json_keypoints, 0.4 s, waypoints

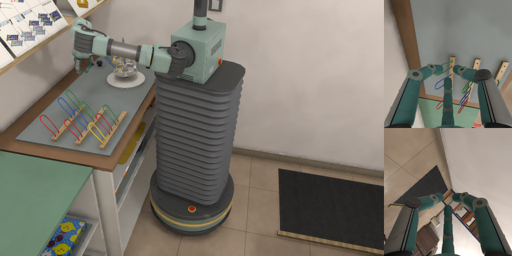R -90 -396 471, -62 -54 -57, -38 -43 82, 22, tips 0 -19 146, 16 10 147, -16 10 147. L 594 176 983, 16 3 -99, -70 -70 -13, 24, tips 0 20 146, 17 -10 147, -17 -10 147. Base. Camera -494 1366 1781, 29 -75 -60, -92 -39 5
{"right": {"points": [-14.9, -331.5, 539.2, -81.8, -386.9, 453.8, -97.8, -404.7, 488.2], "thumb": [0.0, -19.4, 146.5], "index": [16.1, 9.5, 146.9], "middle": [-16.1, 9.6, 146.9]}, "left": {"points": [575.4, 173.3, 1101.5, 579.0, 161.2, 980.1, 609.8, 191.8, 985.9], "thumb": [0.0, 19.9, 146.4], "index": [17.2, -9.8, 146.6], "middle": [-17.2, -10.1, 146.6]}, "base": [0.0, 0.0, 0.000]}

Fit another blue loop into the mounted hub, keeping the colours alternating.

{"right": {"points": [-14.9, -331.3, 539.4, -81.7, -386.6, 453.9, -97.9, -404.6, 488.6], "thumb": [0.0, -19.3, 146.4], "index": [16.8, 9.6, 146.8], "middle": [-16.9, 9.7, 146.8]}, "left": {"points": [586.3, 325.1, 1056.4, 596.4, 326.8, 934.9, 636.9, 335.8, 946.0], "thumb": [0.0, 19.5, 146.7], "index": [16.4, -9.3, 147.2], "middle": [-16.7, -9.6, 146.9]}}
